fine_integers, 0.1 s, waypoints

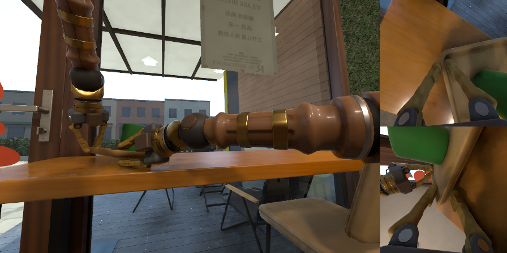R 352 372 31, -12 96 -26, -11 -27 -96, 27. L 333 536 45, 20 36 -91, 98 -5 20, 8. Camera 161 48 73, 84 54 8, 54 -84 -1
35199,37151,3131,-18355,122,1898,2685,33326,53560,4495,-21058,-20875,-6174,824

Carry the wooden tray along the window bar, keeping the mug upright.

35739,32384,3447,-18378,110,1914,2708,33257,53513,4182,-21030,-20880,-6407,0
